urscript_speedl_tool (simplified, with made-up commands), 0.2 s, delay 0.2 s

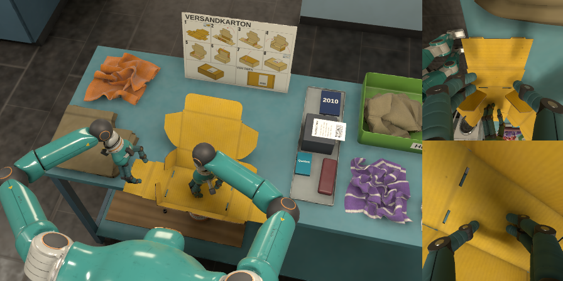R -81 1467 738, 0 100 0, -94 0 -34, 46, tips 0 -32 146, 12 31 147, -12 31 146. L -315 1416 789, 36 93 -11, 30 -1 95, 64, tips 0 45 145, 12 -36 147, -12 -37 147. Base. Camera 2287, -4 84 54, 100 5 0

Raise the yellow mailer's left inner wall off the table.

right: speedl(in_tool([0.000, 0.000, 0.000, 0.00, 0.00, 0.00]), a=5)
right: rq_move(149)
right: set_thumb([0.000, 0.000, 0.000])
right: set_index([0.000, 0.000, 0.000])
right: set_middle([0.000, 0.000, 0.000])
left: speedl(in_tool([0.069, -0.062, -0.016, 0.25, -0.54, -1.18]), a=5)
left: rq_move(180)
left: set_thumb([0.000, -0.045, -0.010])
left: set_index([0.000, 0.052, -0.010])
left: set_middle([0.000, 0.052, -0.010])
set_base([0.000, 0.000, 0.00])
